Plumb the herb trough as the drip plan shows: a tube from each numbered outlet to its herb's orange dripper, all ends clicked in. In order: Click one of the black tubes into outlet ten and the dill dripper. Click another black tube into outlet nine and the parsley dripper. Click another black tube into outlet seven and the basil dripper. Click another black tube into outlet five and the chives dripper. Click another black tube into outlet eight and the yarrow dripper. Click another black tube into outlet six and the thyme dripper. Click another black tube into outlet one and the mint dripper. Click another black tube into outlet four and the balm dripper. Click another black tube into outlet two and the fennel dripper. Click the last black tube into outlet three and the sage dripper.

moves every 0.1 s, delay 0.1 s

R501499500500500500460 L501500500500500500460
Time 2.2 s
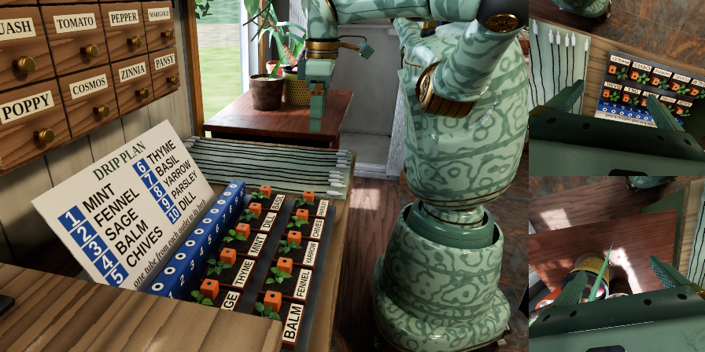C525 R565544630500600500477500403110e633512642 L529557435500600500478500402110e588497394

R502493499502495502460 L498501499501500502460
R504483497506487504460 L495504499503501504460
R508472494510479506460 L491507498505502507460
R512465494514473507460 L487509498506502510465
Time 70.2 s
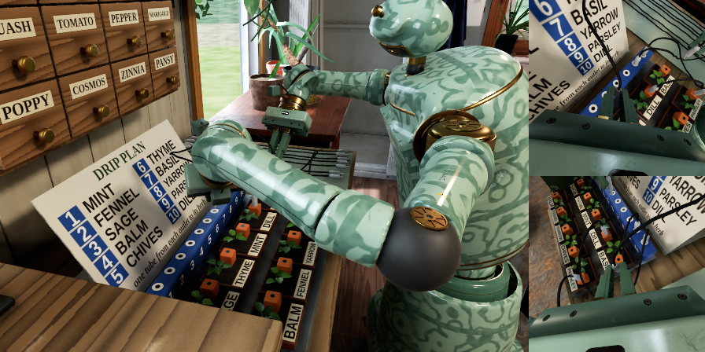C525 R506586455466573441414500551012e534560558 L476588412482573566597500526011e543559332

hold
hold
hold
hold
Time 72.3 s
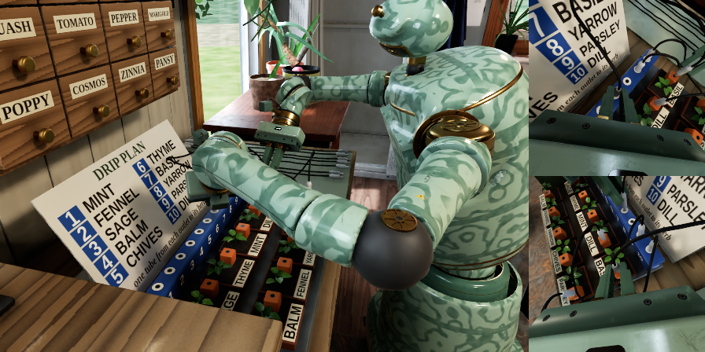C525 R501594448466573441414500551012e530565551 L474596420482573566597500525012e538562335

R501505500 L501506500
R501506500500500500500 L500507500
R501507500 L500509500
R500508500 L500509500
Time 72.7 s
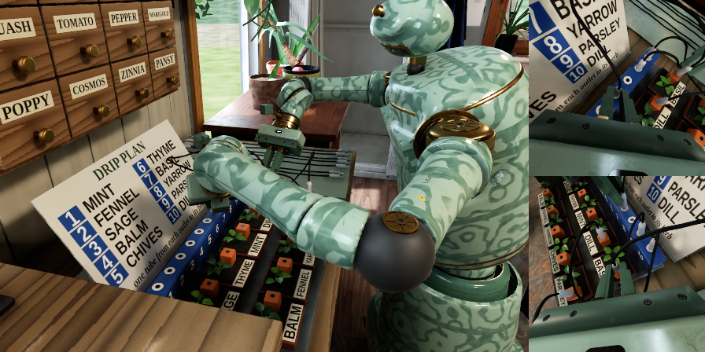C525 R501596448465573441414500551012e530566551 L474597420482573566597501525011e538563335

R500510500 L500511500
R500511500 L500513500
R500513500 L500512500
R500511500 L500513500
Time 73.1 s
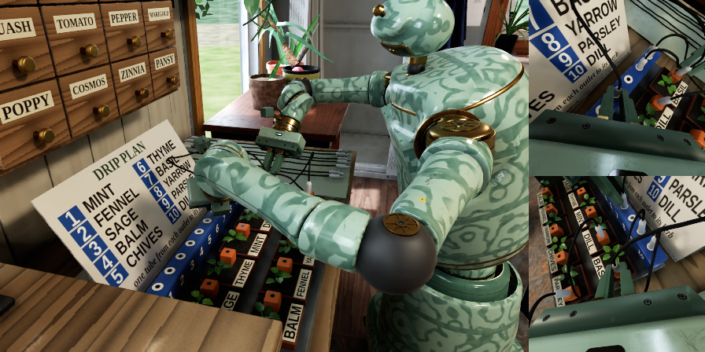C525 R501597448464572440414499551012e531568551 L474598421482572567597501525012e539563335

R500512500 L500514500
hold
hold
R500506500 L500507499
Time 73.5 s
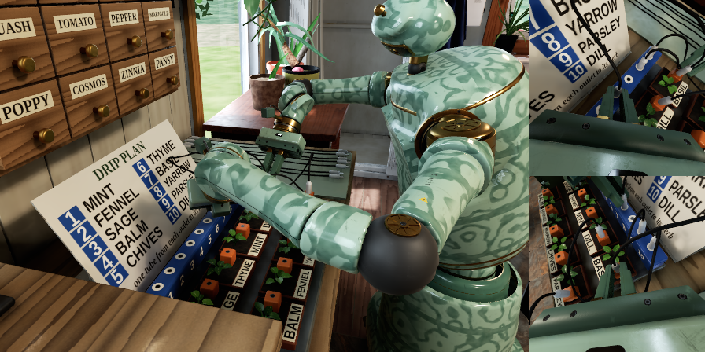C525 R501597448464571440414499551012e531569552 L474599421481571568597501526012e539564335

R500502500 L500502499
R500500500 L500500500
R501498500 L500498500
hold
